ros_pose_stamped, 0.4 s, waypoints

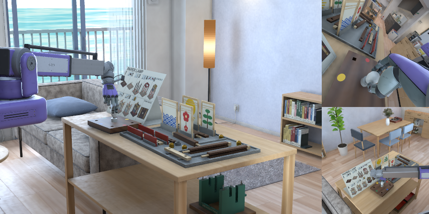R 687 313 875, 0 0 -100, -37 -93 0, 31, tips 15 24 122, 24 70 123, 6 70 123, -8 29 65, -17 31 56. Base. Camera -584 -1742 1399, 60 78 -21, 79 -61 -1
pose: {position: {x: 0.6872, y: 0.3130, z: 0.8753}, orientation: {x: 0.983, y: -0.186, z: -0.001, w: 0.001}}
gripper: {position: 0.0312}
thumb: {thumb_x: 0.0154, thumb_y: 0.0237, thumb_z: 0.1220}
index: {index_x: 0.0238, index_y: 0.0701, index_z: 0.1230}
middle: {middle_x: 0.0057, middle_y: 0.0696, middle_z: 0.1234}
ring: {ring_x: -0.0081, ring_y: 0.0288, ring_z: 0.0647}
little: {little_x: -0.0168, little_y: 0.0307, little_z: 0.0563}
base: {forward: 0.0000, left: 0.0000, turn_left: 0.000}

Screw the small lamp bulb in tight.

pose: {position: {x: 0.6863, y: 0.3131, z: 0.8751}, orientation: {x: 0.984, y: -0.178, z: -0.002, w: -0.001}}
gripper: {position: 0.0414}
thumb: {thumb_x: 0.0154, thumb_y: 0.0195, thumb_z: 0.1218}
index: {index_x: 0.0238, index_y: 0.0757, index_z: 0.1230}
middle: {middle_x: 0.0058, middle_y: 0.0763, middle_z: 0.1224}
ring: {ring_x: -0.0082, ring_y: 0.0279, ring_z: 0.0708}
little: {little_x: -0.0177, little_y: 0.0307, little_z: 0.0614}
